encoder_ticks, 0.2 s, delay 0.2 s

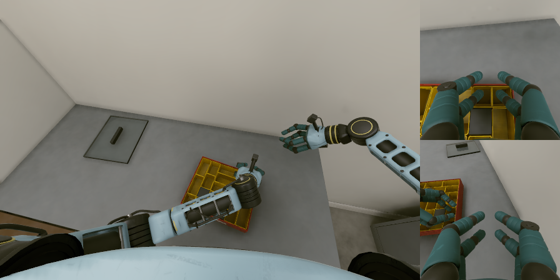R joints 21 65 -34 93 110 -53 23, 501 -272 182, 31 68 -67, 91 -42 0, 15, tips 19 -16 131, 19 16 131, -19 16 131, -19 -16 131. L joints 13 -4 -67 87 -21 -68 144, 405 -142 85, 63 -23 -75, -32 -95 2, 24, tips 19 20 131, 19 -20 131, -19 -19 131, -19 18 131. Torso joints 879. Base. Head 3 56. Camera 124 0 707, 56 3 -83, 5 -100 0
2283,2789,1657,3101,3302,1441,2304,15,19,-16,131,19,16,131,-19,16,131,-19,-16,131,2199,2000,1291,3039,1806,1272,3681,24,19,20,131,19,-20,131,-19,-19,131,-19,18,131,879,0,0,2048,2082,2681

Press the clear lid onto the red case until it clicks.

2283,2790,1657,3101,3302,1441,2305,15,19,-16,131,19,16,131,-19,16,131,-19,-16,131,2229,2110,1422,3200,2017,1131,3530,29,19,22,131,19,-23,131,-19,-22,131,-19,22,131,878,0,0,2048,2081,2680
